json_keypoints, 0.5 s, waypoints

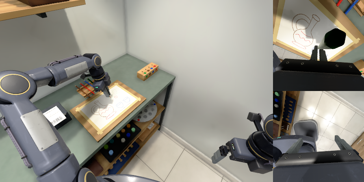R 241 -270 165, 0 0 -100, 0 -100 0, 110. L 523 287 82, 0 -19 -98, 100 2 0, 6. Base. Camera 51 17 627, 69 14 -71, 20 -98 0
{"right": {"points": [241.4, -270.1, 285.1, 241.2, -205.3, 165.0, 241.2, -335.3, 165.2]}, "left": {"points": [522.5, 310.0, 200.1, 536.0, 287.2, 82.4, 510.0, 286.7, 82.4]}, "base": [0.0, 0.0, 0.000]}

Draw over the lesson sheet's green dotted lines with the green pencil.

{"left": {"points": [559.7, 290.4, 191.6, 575.8, 311.1, 74.0, 556.6, 316.7, 74.1]}, "base": [0.0, 0.1, 0.000]}
